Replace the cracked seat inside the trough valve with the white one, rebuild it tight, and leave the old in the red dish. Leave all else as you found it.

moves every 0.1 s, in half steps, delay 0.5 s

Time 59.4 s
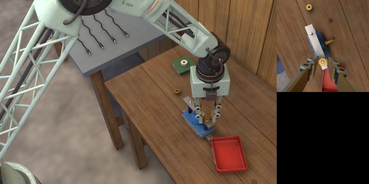C550 R534755426500600500597500477035e461583396

R500500500500502500500
hold
R498500500500500500483
hold
hold
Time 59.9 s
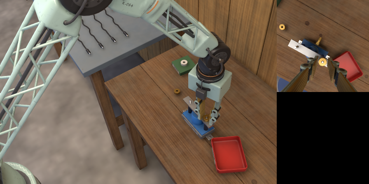C550 R534755426500600500577500437035e461583396

hold
hold
hold
R502500500500494500500
R502500500500466500490
R502500500500434500500
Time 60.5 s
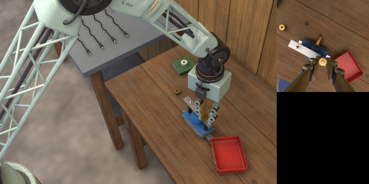C550 R534755426500600500577500437025e461583396

R502500500500418500500
R500500500500414500500
R500500500500414500500
R500500500500416500500
R500500500500416500500
R500500500500416500500
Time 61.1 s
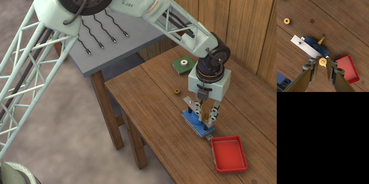C550 R534755426500600500593500464024e461583396

R500500500500416500500
R500500500500416500500
R500500500500416500500
R500500500500416500500
R500500500500416500500
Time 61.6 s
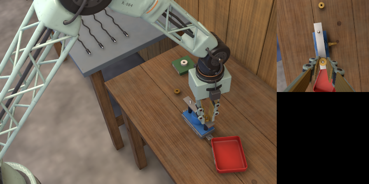C550 R534755426500600500589500546024e461583396

R500500500500416500500
R498500500500416500500
R498500500500416500500
R498500500500416500500
R500500500500416500500
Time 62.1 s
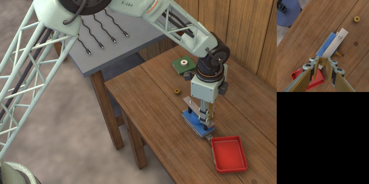C550 R534755427500600500532500595024e461583396

R500500498500416500500
R500500498500416500500
R500500498500416500500
R500500498500416500500
R500500498500416500500
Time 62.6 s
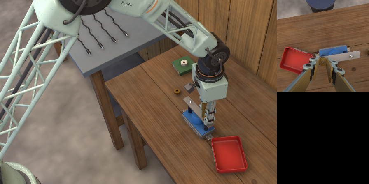C550 R534755427500600500464500593024e461583396

R500500498500416500500
R500500498500416500500
R500500498498416500500
R500500498498416500500
R500500498500416500500
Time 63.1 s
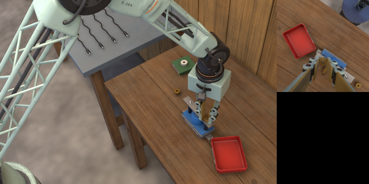C550 R534755427500600500406500535024e461583396

R502500498500416500500
R502500498500416500500
R502500498498416500500
R502500498498416500500
R502500498500416500500
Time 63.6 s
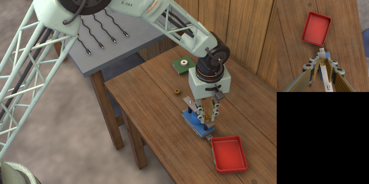C550 R534755427500600500406500467024e461583396

R502500498500416500500
R502500498500416500500
R502500500500428498500
R502500500500460498500
hold
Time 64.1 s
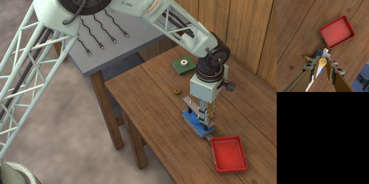C550 R534755427500600500456500410024e461583396

hold
R500500500500500500500
hold
hold
hold
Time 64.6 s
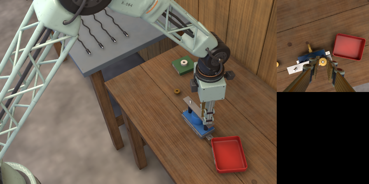C550 R534755427500600500510500401024e461583396

R500500500500500500510
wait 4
R500500500500520500500
R502500500500552500500
R502500500500576500500
R502500500500584500500
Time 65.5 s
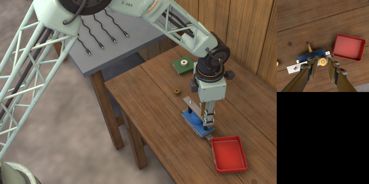C550 R534755427500600500510500401035e461583396

R500500500500584500500
R500500500500584500500
R500500500500584500500
R500500500500584500500
R500500500500584500500
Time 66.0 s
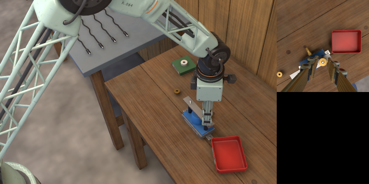C550 R534755427500600500471500404035e461583396

R500500500500584500500
R500500500498584500500
R500500500498584500500
R500500500500584500500
R500500500500584500500
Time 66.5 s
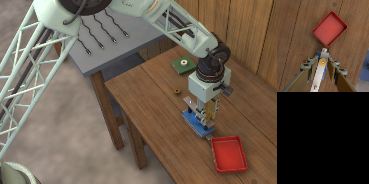C550 R534755427500600500409500458035e461583396

R500500500500584500500
R500500502500584500500
R500500500500584500500
R500500500500584500500
R500500500500584500500
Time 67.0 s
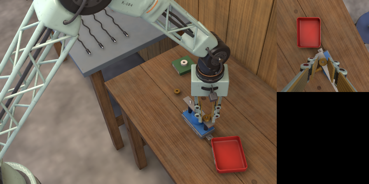C550 R534755426500600500406500533035e461583396

R500500500500584500500
R500500500500584500500
R500500500500584500500
R500500500500584500500
R500500500500582500500
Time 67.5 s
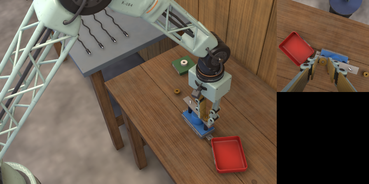C550 R534755427500600500449500586035e461583396

R500500500500582500500
R500500500500584500500
R500500500500584500500
R500500500500584500500
R500500500500584500500
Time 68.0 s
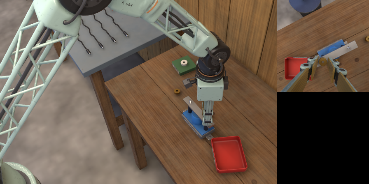C550 R534755427500600500523500597035e461583396

R500500500500584500500
R500500500500584500500
R500500500500584500500
R500500500500584500500
R500500500500584500500
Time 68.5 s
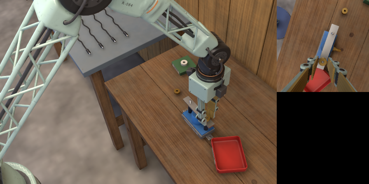C550 R534755427500600500588500547035e461583396

R500500500500584500500
R500500500500582500500
R500500500500556500500
R500500500500524500500
hold
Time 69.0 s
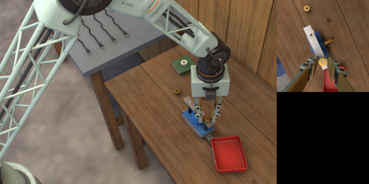C550 R534755427500600500596500473035e461583396

hold
R500500500500498500483
hold
hold
hold
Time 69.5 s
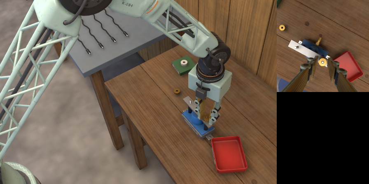C550 R534755427500600500577500436035e461583396

R500500500500498500500
R500500500500472500500
R500500500500440500490
R500500500500420500500
R500500500500416500500
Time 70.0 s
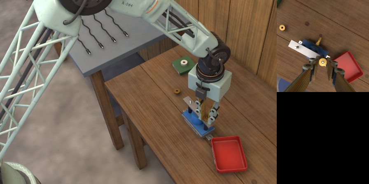C550 R534755427500600500578500437025e461583396

R500500500500416500500
R500500498500416500500
R500500498500416500500
R500500500500416500500
R500500500500416500500
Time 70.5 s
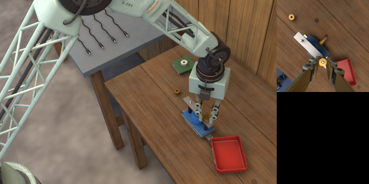C550 R534755427500600500599500484024e461583396

R500500500500416500500
R500500498500416500500
R500500500500416500500
R500500500500416500500
R500500500500416500500
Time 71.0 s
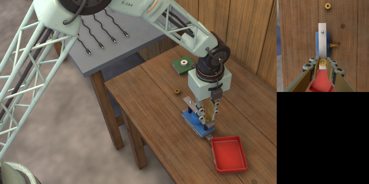C550 R534755427500600500582500557024e461583396

R502500500500416500500
R502500500500416500500
R502500500500416500500
R500500500500416500500
R500500500500416500500
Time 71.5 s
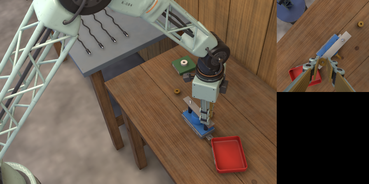C550 R534755427500600500527500596024e461583396

R500500500500416500500
R502500500500416500500
R500500500500416500500
R500500500500416500500
R500500500500416500500
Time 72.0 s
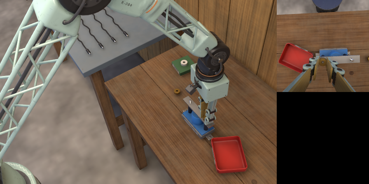C550 R534755427500600500452500588024e461583396

R500500500500416500500
R500500500500416500500
R500500500500416500500
R500500500500416500500
R500500500500416500500
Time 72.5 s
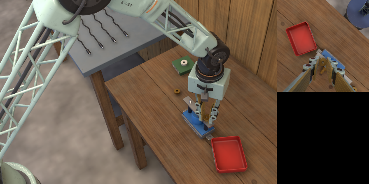C550 R534755427500600500405500530024e461583396

R500500500500416500500
R500500500500416500500
R500500500500416500500
R500500500500416500500
R500500500500416500500
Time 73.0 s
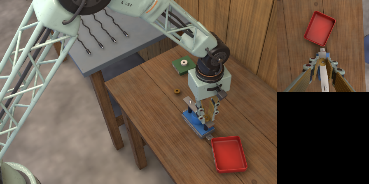C550 R534755427500600500414500449024e461583396

R500500500500416500500
R500500500500422500500
R500500500500452500500
hold
hold
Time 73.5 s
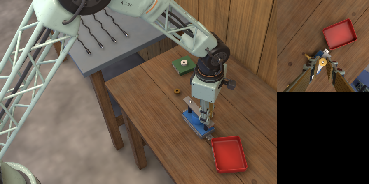C550 R534755427500600500467500406024e461583396

R500500500500500500510
hold
hold
hold
hold
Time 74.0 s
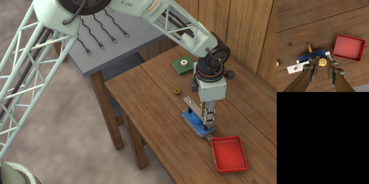C550 R534755427500600500510500401024e461583396

R500500500500522500500
R500500500500556500500
R500500500500578500500
R500500500500584500500
R500498500500584500500
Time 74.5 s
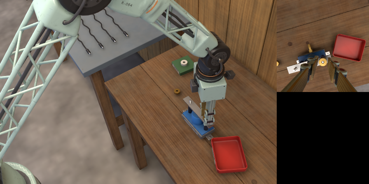C550 R534755427500600500509500400035e461583396

R500498500500584500500
R500500500500584500500
R500502500500584500500
R500500500500584500500
R500500500500584500500
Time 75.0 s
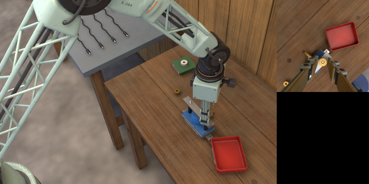C550 R534755427500600500449500414035e461583396

R500500500500584500500
R500500500500584500500
R500500500500584500500
R500500500500584500500
R500500500500584502500
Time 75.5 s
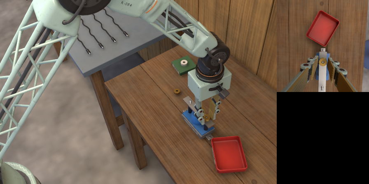C550 R534755427500600500403500474035e460583396

R500500500500584502500
R500500500500584500500
R500500500500584500500
R500500500500584500500
R500500500500584500500
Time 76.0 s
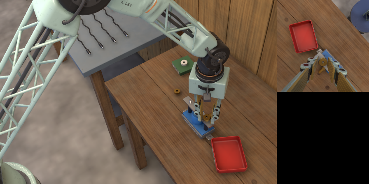C550 R534755427500600500417500555035e461583396

R500500500500584500500
R500498500500584500500
R500500500500584500500
R500500500500584500500
R500500500500584500500
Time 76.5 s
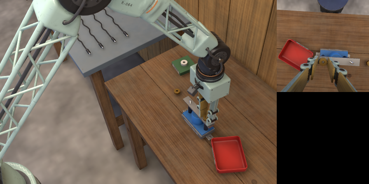C550 R534755427500600500471500596035e461583396

R500500500500582500500
R500500500500582500500
R500500500500584500500
R500500500500584500500
R500500500500584500500
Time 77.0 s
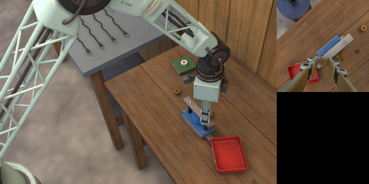C550 R534755426500600500546500589035e461583396

R500500500500584500500
R500500500500584500500
R500500500500584500500
R500500500500584500500
R500500500500584500500
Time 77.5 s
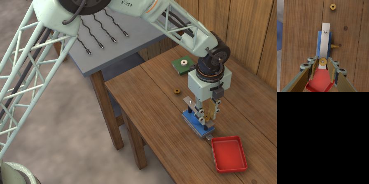C550 R534755426500600500597500524035e461583396

R500500500500580500500
R500500500500554500500
hold
hold
hold
